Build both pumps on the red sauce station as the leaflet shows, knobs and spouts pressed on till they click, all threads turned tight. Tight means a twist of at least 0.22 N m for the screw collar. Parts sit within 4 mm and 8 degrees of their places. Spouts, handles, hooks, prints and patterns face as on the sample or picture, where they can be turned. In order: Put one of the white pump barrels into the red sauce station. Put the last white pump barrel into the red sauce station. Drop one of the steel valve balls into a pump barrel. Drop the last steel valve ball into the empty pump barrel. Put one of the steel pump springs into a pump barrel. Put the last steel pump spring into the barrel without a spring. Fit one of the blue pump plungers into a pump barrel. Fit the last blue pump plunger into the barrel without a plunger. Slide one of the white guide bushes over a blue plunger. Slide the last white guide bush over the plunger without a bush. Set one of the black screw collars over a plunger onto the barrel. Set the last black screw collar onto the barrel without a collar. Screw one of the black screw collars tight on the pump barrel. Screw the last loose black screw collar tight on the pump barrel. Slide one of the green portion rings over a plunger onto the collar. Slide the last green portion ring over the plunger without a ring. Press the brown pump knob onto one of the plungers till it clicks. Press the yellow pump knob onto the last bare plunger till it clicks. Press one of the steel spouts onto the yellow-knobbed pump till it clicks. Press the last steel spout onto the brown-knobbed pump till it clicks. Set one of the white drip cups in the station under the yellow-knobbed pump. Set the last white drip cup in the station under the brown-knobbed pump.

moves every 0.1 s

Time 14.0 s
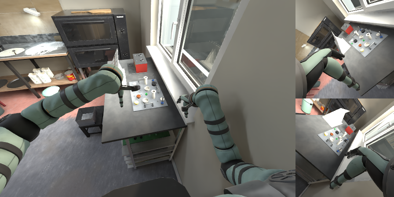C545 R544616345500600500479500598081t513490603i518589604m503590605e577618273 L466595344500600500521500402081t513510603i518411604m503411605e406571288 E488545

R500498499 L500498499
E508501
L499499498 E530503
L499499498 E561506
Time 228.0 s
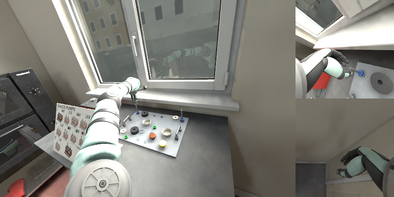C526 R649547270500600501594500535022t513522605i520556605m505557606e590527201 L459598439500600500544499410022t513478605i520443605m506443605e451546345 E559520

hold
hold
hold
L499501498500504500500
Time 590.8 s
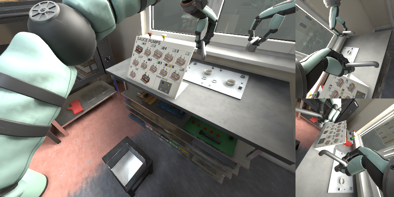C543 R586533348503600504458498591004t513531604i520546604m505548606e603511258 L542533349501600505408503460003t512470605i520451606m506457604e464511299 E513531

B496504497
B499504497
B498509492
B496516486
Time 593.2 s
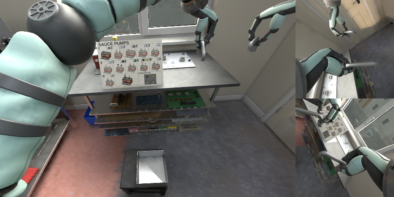C543 R586533347503600504458498591005t513531604i519546604m505548606e604511259 L542533349501600505408502460003t512470605i520451606m506457604e464511298 E513531

B485561448
B485558451
B486554454
B487550458
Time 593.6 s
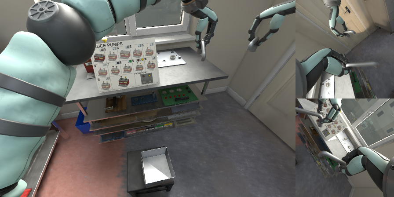C543 R586533347503600504458498591005t513531604i519546604m505548606e604511258 L542533349501600505408502460003t512470605i520451606m506457604e464511298 E513531

B488546461
B489541465
B490536470
B491530474
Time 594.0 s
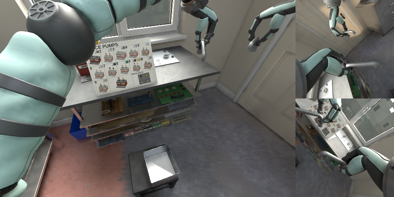C543 R586533347503600503458498591005t513531604i519546604m505548606e603511257 L542533349501600505408503460003t512470605i520451606m506457604e464511298 E513531

B493525479
B495519484
B496513489
B498507494
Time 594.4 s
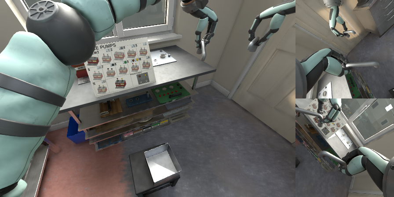C543 R586533347503600503458498591005t513531604i519546604m505548606e602511256 L542533349501600505408503460003t512470605i520451606m506457604e463511298 E513531

hold
hold
hold
hold
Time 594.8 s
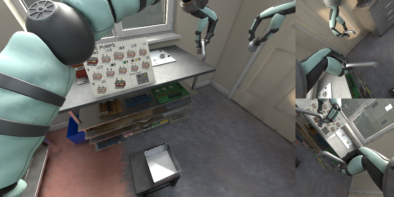C543 R586533347503600503458498591005t513531604i519546604m505548606e601510255 L541533349500600505408502460003t512470605i520451606m506457604e462511298 E513531

hold
hold
hold
hold
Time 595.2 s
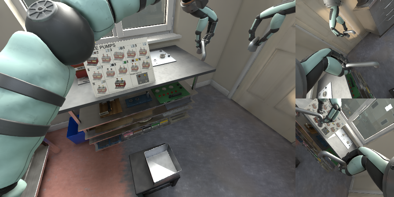C543 R586533347503600503458498591005t513531604i519546604m505548606e601510255 L542533349501600505408502460003t512470605i520451606m506457604e462510298 E513531

hold
B500504501
B500513502
L495498499 B500524502
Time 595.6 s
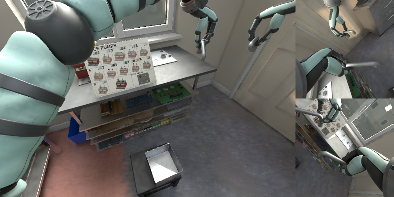C543 R585534347502600504458498591005t513531604i519546604m505548606e600510256 L541533349500600505408502460003t512470605i520451606m506457604e461510298 E513531

B500533504
B500542505
B500549506
B500556507
